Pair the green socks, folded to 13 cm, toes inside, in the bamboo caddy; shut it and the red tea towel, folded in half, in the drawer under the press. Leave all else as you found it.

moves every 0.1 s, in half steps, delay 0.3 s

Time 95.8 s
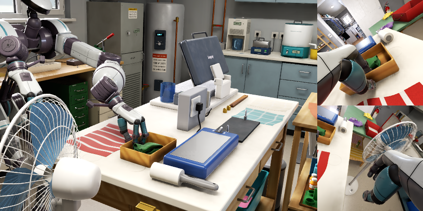C516 R395593528500600500558500419045t521526654i530590654m506591655e264551551 L482624549521597489416524548000t521459653i531440654m506438654e437571685

Li500520491
hold
hold
hold
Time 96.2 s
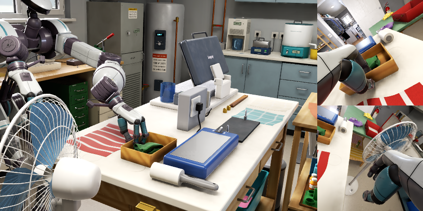C516 R395593528500600500558500419045t521526654i530590654m506591655e264551551 L482623549521597488416524548000t520458653i528439654m506438654e438571685

hold
hold
L498496500
L496480501
L493460503
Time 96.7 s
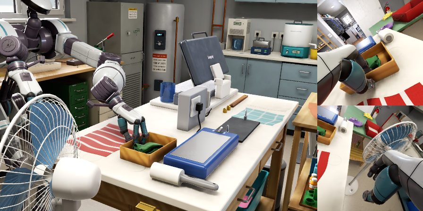C516 R395593528500600500558500419045t521526654i530590654m506591655e264551551 L482623549521597488416524548000t521458653i530440654m506437654e438571685

L490444511
L481438519
L472436538e535472538
L464440553e543472551
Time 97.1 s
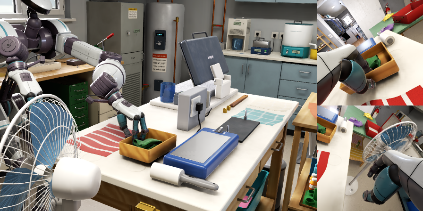C516 R395593528500600500558500419045t521526654i530590654m506591655e264551551 L481618550521597488416524548000t521458653i530440654m506437654e439570686

L458446564e544476557
L455454566502498500500
L464462553
L474476538
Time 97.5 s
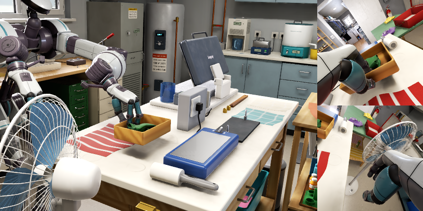C516 R395593528500600500558500419045t521526654i530590654m506591655e264551551 L474606559522597488416525548000t521458653i530440654m506437654e445565693

L485488520
hold
hold
hold
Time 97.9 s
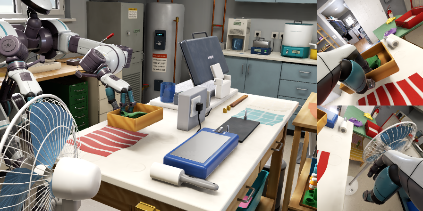C516 R395593528500600500558500419045t521526654i530590654m506591655e264551551 L467599569522597488416525548000t521458653i530440654m506437654e451563703

hold
hold
hold
L498498500
hold
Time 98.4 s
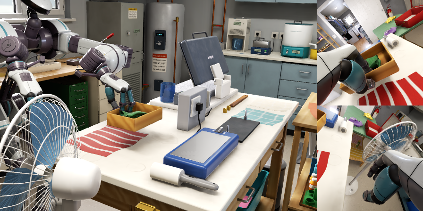C516 R395593528500600500558500419045t521526654i530590654m506591655e264551551 L467599569521597489415524548000t521458653i530440654m506437654e452562703

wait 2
L500494524
L500490551e525496548
L502484579e535494572
L501480597e538496585
L502478606e536496593
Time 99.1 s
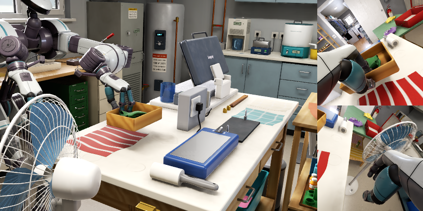C516 R395593528500600500558500419045t521526654i530590654m506591655e264551551 L467599570521597489415524548000t521458653i530440654m506437654e452562704

L502478608e534494598
L502478608e529496600
L500480607502500502500e524494597
L499480609e519492598
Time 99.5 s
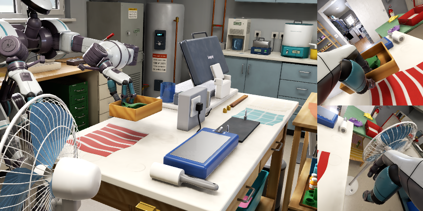C516 R395593528500600500558500419045t521526654i530590654m506591655e264551551 L467596587522597488416525548000t521458653i530440654m506437654e460562721

L501478609e515490599
L501478609e511488599
L501480609e507490602
L501480609e502488606
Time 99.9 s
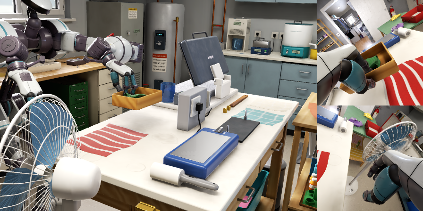C516 R395593528500600500558500419045t521526654i530590654m506591655e264551551 L467591612521597488415524548000t521458653i530440654m506437654e465561742

L502478608502500502500
L502478608
L501478609
L501478609e479484608
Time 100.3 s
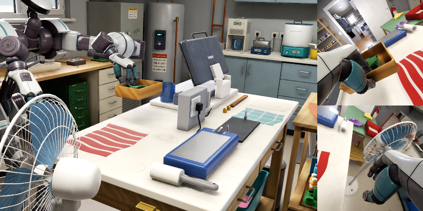C516 R395593528500600500558500419045t521526654i530590654m506591655e264551551 L467587635521597488415524548000t521458653i530440654m506437654e466559765

L499480609504500501500e475480609
L501478609e469480613
L503480610502500502500e460484615
L507480610e451488620
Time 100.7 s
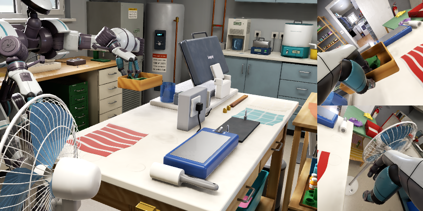C516 R395593528500600500558500419045t521526654i530590654m506591655e264551551 L467583657520597488415523548000t521458653i530440654m506437654e463557787

L512480609e443486619
L518484608e435486618
L522486607e426482614
L528488606
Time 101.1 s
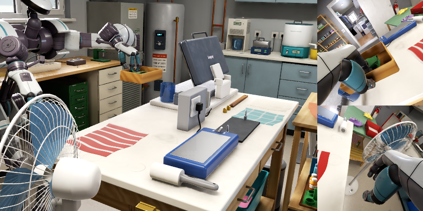C516 R395593528500600500558500419045t521526654i530590654m506591655e264551551 L468579680519598489415522548000t521458653i530440654m506437654e455554812

L534492606
L539498605
L543494602
L543496600
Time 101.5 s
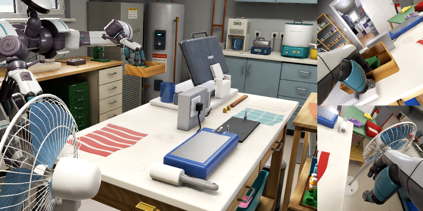C516 R395592528500600500558500419045t521526654i530590654m506591655e264551551 L472576703519598489415522548000t521458653i530440654m506437654e440551836

L545496600
L543498600
L543500602
L537506603e420488548
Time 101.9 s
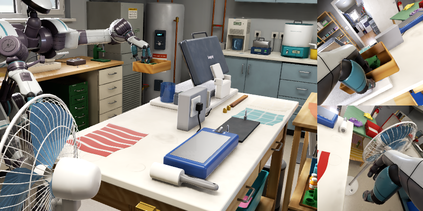C516 R395593528500600500558500419045t521526654i530590654m506591655e264551551 L481576724518598490415521548000t521458653i530440654m506437654e421548854

L531514604500498498500e419490542
L523524603e417492540
L515532601500500498500
L507542600
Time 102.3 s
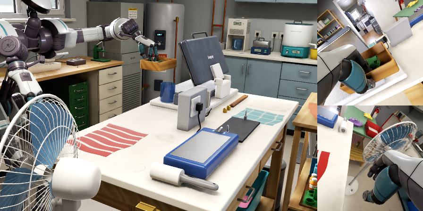C516 R395593528500600500558500419045t521526654i530590654m506591655e264551551 L489576746518598490415521548000t521458653i530440654m506437654e404545866

L499550597500500498500
L494554594
L490558592498500498500e422484518
L490558592e429488515
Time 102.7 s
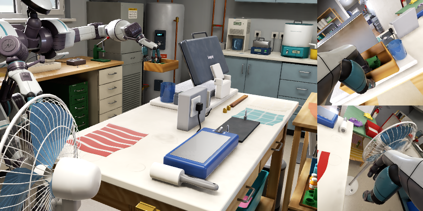C516 R395593528500600500558500419045t521526654i530590654m506591655e264551551 L493583767519598490415522548000t521458653i530440654m506437654e386542873

L490558592498500498500e438488511
L490556590e442484509
L489556585500500498500e453490505
L492542566
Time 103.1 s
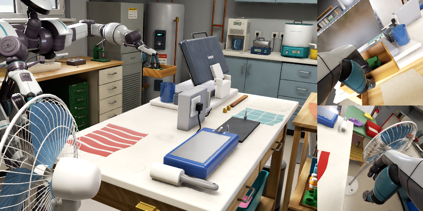C516 R395593528500600500558500419045t521526654i530590654m506591655e264551551 L492596786520597489415523548000t521458653i530440654m506437654e370539877

L495528546
L496516524
hold
L500498500
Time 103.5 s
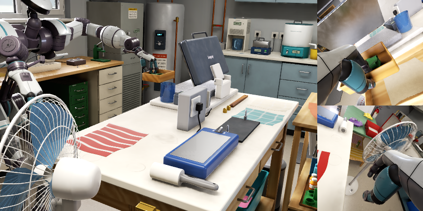C516 R395593528500600500558500419045t521526654i530590654m506591655e264551551 L490607804521597489416524548000t521458653i530440654m506437654e360536879

hold
hold
hold
hold
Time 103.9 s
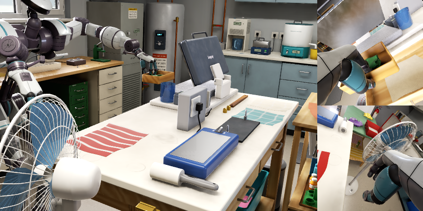C516 R395593528500600500558500419045t521526654i530590654m506591655e264551551 L489609807521597489416524548000t521458653i530440654m506437654e359536879

L502524498
L502550498
L504572499e525510498
L504582499e527516498
L504586499e531518497
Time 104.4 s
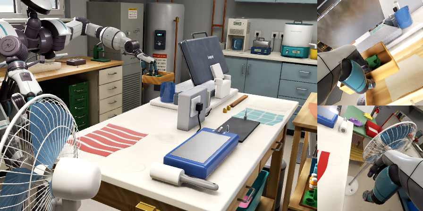C516 R395593528500600500558500419045t521526654i530590654m506591655e264551551 L490612807521597489415524548000t521458653i530440654m506437654e359536879

L505586497e533520497
L507582495e533528497
L513578492
L522570487
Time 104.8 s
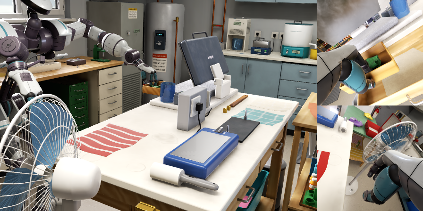C516 R395593528500600500558500419045t521526654i530590654m506591655e264552551 L491630806521597489415524548000t521458653i530440654m506437654e365538878

L529560484
L533550481
L533544481
L529542484
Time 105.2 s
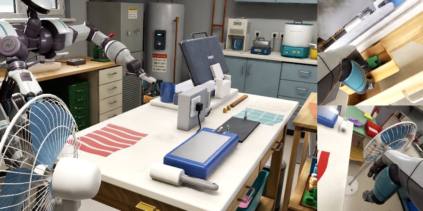C516 R395593528500600500558500419045t521526654i530590654m506591655e264551551 L494646804521597488415524548000t521458653i530440654m506437654e374545877

L520540489
L513538492498500498500
L511536494
L509534497
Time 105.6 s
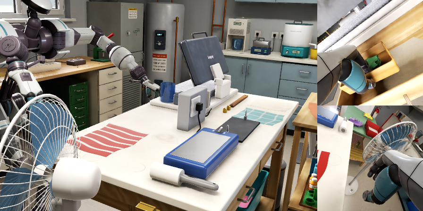C516 R395593528500600500558500419045t521526654i530590654m506591655e264551551 L500655800521597489415524548000t521458653i530440654m506437654e384551874

L507534497
L505534497
L505534495
L505528497
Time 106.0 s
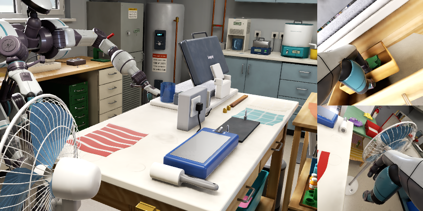C516 R395593528500600500558500419045t521526654i530590654m506591655e264551551 L503664799521597488416524548000t521458653i530440654m506437654e389556872

L504522499
L502524502
L499518504
hold
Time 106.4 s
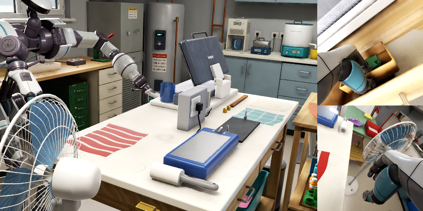C516 R395593528500600500558500419045t521526654i530590654m506591655e264551551 L505670798521597488416524548000t521458653i530440654m506437654e393560870

hold
hold
hold
hold
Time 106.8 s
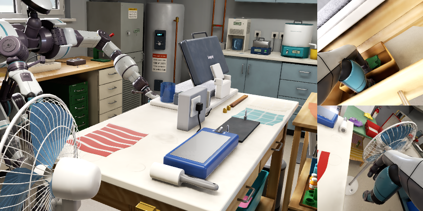C516 R395593528500600500558500419045t521526654i530590654m506591655e264551551 L505673798521597489415523548000t521458653i530440654m506437654e397559869

hold
R505500507500502500500t500499500i500502501m500501500 Lt504469489i498519491m501510495
R510500514500504500500t500495500i500505501m500505500 Lt503477493i499510495m500504497
R515500521500504500500t500492500i500508500m500507500 Lt501493498i500494501m500491501
R518500525500506500500 Lt501505499i500484500m500489500
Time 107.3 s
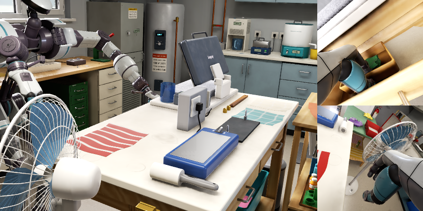C516 R395593528500600500558500419045t521526654i530590654m506591655e264551551 L505673798521597489415524548000t521458653i530440654m506437654e396559869

R523500532500508500500 L498498500t500507500i500485501m500490500
R527500536500508500500i500501500 Lt500510500i499484500m500489499
R528498539500508500500 Lt500509501i499493500m500493500
R530498541500508500500 L493498503t500507501i499499499m500496500
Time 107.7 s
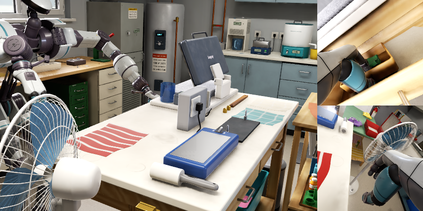C516 R398593532500600500555500417058t521519654i530597655m506597655e268552550 L505673798521597488416524548004t521455653i530432655m506430655e396559869

R527498536500508500500 L493484505t500506501
R521500532500508502500 L491468505t501506501
R520500529500508502500e537500494 L489456506
R521500532500508500500 L491450507t500504500e474478514
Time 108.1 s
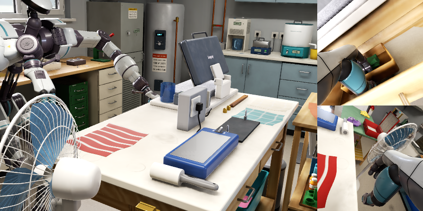C516 R404593540500600500550500413060t521518654i530598655m506598655e276554549 L505673797521597488416524548023t521463653i529419655m506420654e397559869

R525498534498508500500 L495442505t500498500e474478514
R529500537500508500500 L495434503500500500500t500496499
R532500539500508500500 L492426501502502502500t500496500
R530502539500508502500 L488416502503502505500e468462511
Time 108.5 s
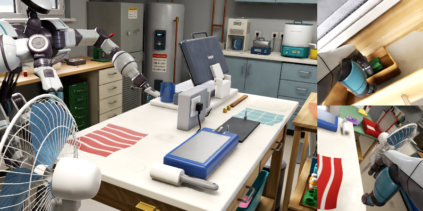C516 R409593547500600500545500411060t521517654i530598655m506598655e284555547 L503665798521597488416524548027t522468654i529421654m506420654e393554871

R528500539500508502500 L484404500503504505500e457466514
R528500541500510500500 L480396501503506507500e455460513
R528498541500510500500 L478396501503508507500e460454510
R530500541500510500500 L481396495503508507500
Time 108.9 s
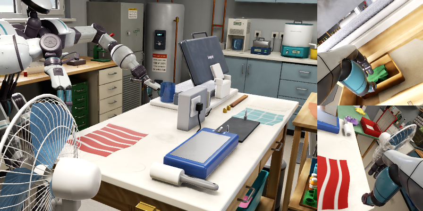C516 R414593554500600500540500408060t521517654i530598655m506598655e295556547 L502653799521597489416524548024t522464653i529421654m506420654e387547873

R532502541500508502500 L482398485503508509500
R532502541500508502500e562504507 L484400471505508509500
R532500541500510500500e558500507 L487406453505510509500
R532500541500510500500e559500509 L490418434505510507500
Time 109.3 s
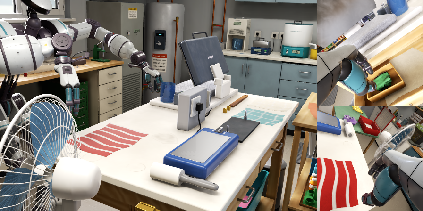C516 R421593563500600500532500405060t521517654i530598655m506598655e306558547 L497629799516598491417519553023t522464654i529421654m506420654e378538876

R532500541500510500500e561498511 L494432418503510507500
R534500542500510500500e557482511 L500442409503510507500
R532502541500510500500e553470510 L502448405503512507500
R532500541500508500500e555466512 L501448403503512505500
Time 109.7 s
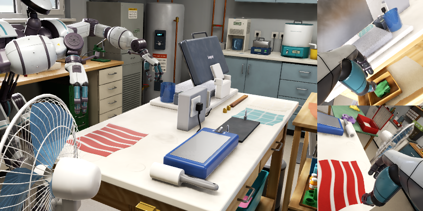C516 R427593572500600500526500403060t521517654i530598655m506598655e319559549 L494609790511599494420512559023t522464654i529421654m506420654e377537876

R530498541500508500500e554466514 L499448403503512505500
R528498539500510500500e554464516 L499448403503512505500
R527500536500508500500e550462518 L499448403503512505500
R525500532500506500500e544466517 L500450405503510505500
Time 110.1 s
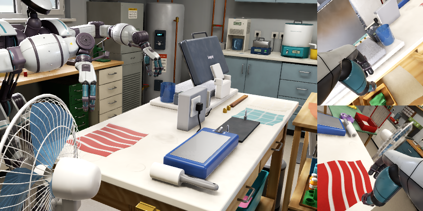C516 R434593581500600500519500402060t521517654i530598655m506598655e330554551 L494597771506600496425508566023t522464654i529421654m506420654e390541872

R522498528500506500500e534472513 L500452407503510505500
R517500521500506500500e530480513 L498460419503510505500
R512500516e519476509 L500466437502508502500
R507500509500502500500e511482506 L498480461502504502500
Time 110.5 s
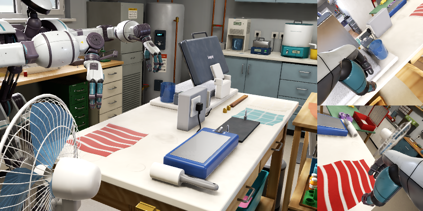C516 R440593589500600500513500401060t521517654i530598655m506598655e340546554 L493586751503600498431503572023t522464654i529421654m506420654e408546863

hold
R499500504
hold
hold
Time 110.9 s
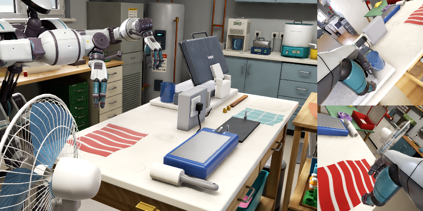C516 R443593592500600500510500400060t521517654i530598655m506598655e345542557 L493579737500600500435500576023t522464654i529421654m506420654e421549854

hold
hold
L502500498
hold
hold
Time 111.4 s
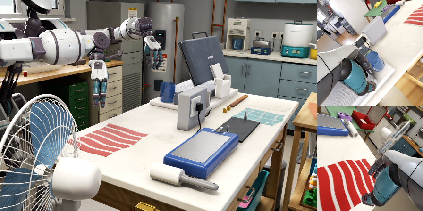C516 R443593593500600500510500400060t521517654i530598655m506598655e345542557 L493579737500600500435500576023t522464654i529421654m506420654e421549854

hold
B500500494
B500500480
L500500498 B500500464
B500500455
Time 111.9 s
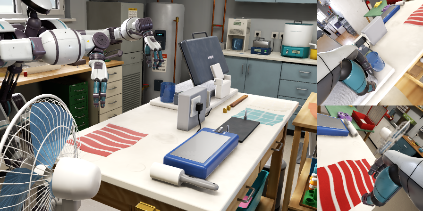C516 R443593593500600500510500400060t521517654i530598655m506598655e345542557 L493579737500600500435500576023t522464654i529421654m506420654e421549854

B500500458
B500500473
hold
hold
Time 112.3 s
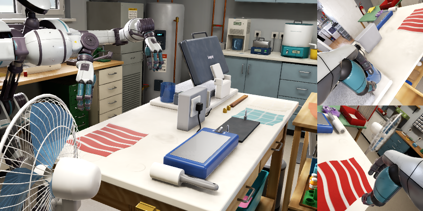C516 R431593581500600500501500400060t521517654i530598655m506598655e331542554 L494579720500600500442500581023t522464654i529421654m506420654e433549843

hold
hold
hold
hold
